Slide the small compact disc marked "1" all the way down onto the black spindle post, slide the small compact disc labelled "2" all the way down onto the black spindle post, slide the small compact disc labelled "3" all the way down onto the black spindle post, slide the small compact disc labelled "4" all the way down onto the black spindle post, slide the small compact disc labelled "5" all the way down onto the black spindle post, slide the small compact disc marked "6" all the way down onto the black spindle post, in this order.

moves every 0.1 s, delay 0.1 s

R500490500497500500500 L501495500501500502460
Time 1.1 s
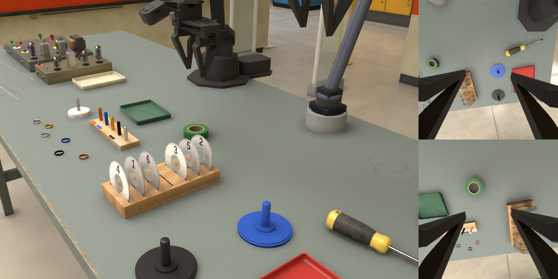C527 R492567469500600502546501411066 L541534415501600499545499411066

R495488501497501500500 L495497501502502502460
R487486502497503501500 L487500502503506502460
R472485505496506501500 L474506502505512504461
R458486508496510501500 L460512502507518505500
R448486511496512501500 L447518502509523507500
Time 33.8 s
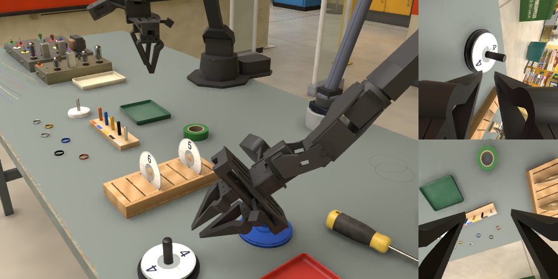C527 R467567476501600501526501403066 L497597377422563498438423488017

L489467548524485486500
L488476559529484482500
L486479570532487480500
L485483578532490479500
L486481581529494479500
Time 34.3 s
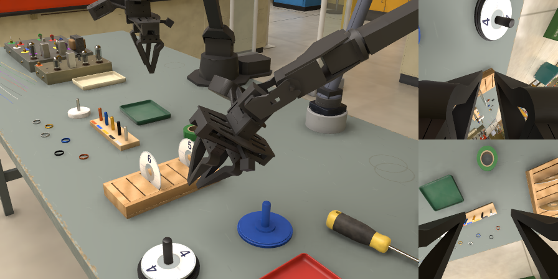C527 R467567476501600501526501403066 L494587395439579505429448452017

L487479581527496480500
L490480575524499483500
L494484566520501486500
L496491550515501490500
L497497535510501494500
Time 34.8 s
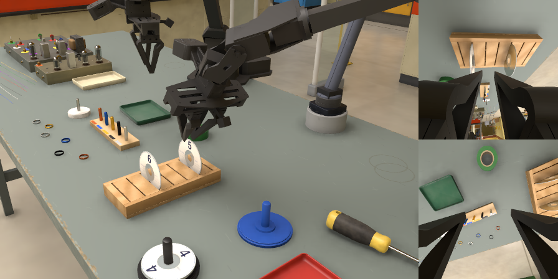C527 R467567476501600501526501403066 L491583425463587532423491437017

L498502520506501497500
L499505510
L499503505502500500500
hold
L500500502
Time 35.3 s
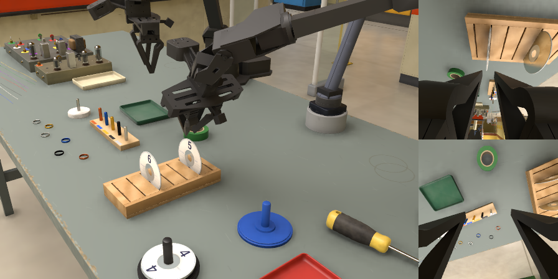C527 R467567476501600501526501403066 L491586433470587539422501437017

hold
hold
hold
L499503502500501501500
L498510502500501502500
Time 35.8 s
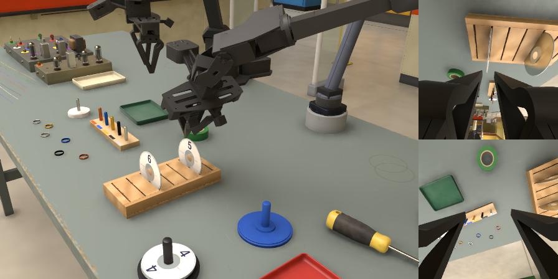C527 R467567476501600501526501403066 L491587433470587539422502437017

L498516501
L497518501
L498514500
L498509500500499501483
hold
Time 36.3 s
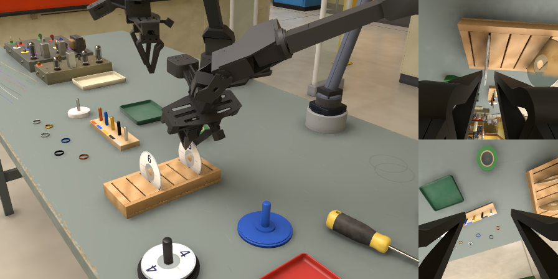C527 R467567476501600501526501403066 L491594433470587539422501438017

hold
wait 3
L498494499
L498480498501500503500
L499463495501500504500
L505447487
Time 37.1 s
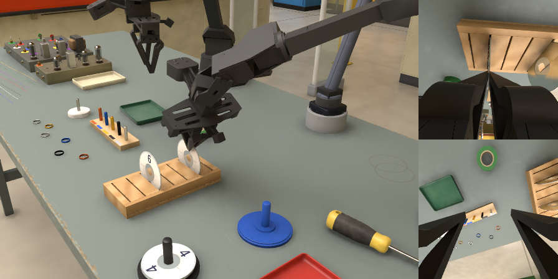C527 R467567476501600501526501403066 L491595433470587539422501437000

L510434478500499505500
L511432466498498509500
L510441452495497513500
L500461438489496521500
L489479428483494528500
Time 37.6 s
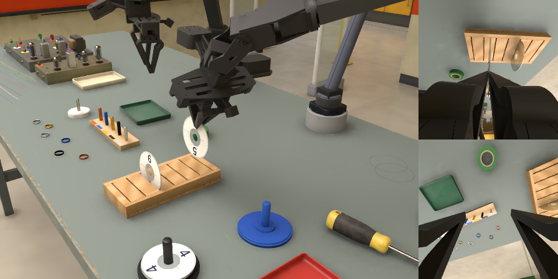C527 R467567476501600501526501403066 L495577422464586535423494437000

L482491423478494533500
L482495423475496535500
L484493427472499535500
L487491434471501535500
L489494445470505533500
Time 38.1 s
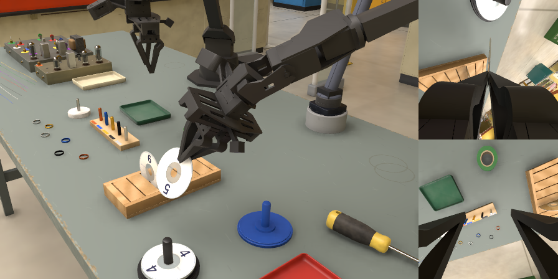C527 R467567476501600501526501403066 L489579392430571507439445444000

L490499455470508531500
L492502468471511529500
L496510475473511526500
L503517487477512521500
L509525496481512515500
